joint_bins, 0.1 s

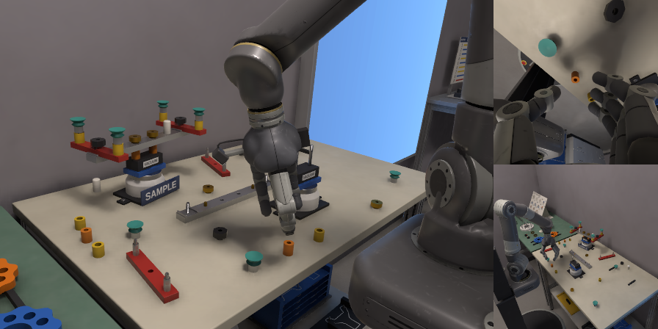R joints 40 -1 65 134 -28 69 53, 339 89 91, -13 -22 -97, 76 -65 5, 51, tips 0 -38 175, 30 36 178, 0 36 178, -30 36 178. Torso joints 680. Base. Camera -74 634 428, 64 -68 -34, -71 -70 6

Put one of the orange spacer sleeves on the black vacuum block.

128 131 128 129 125 126 132 86 128 128 128 128 128 128 128 128 128 128 128 128 128 128 128 128
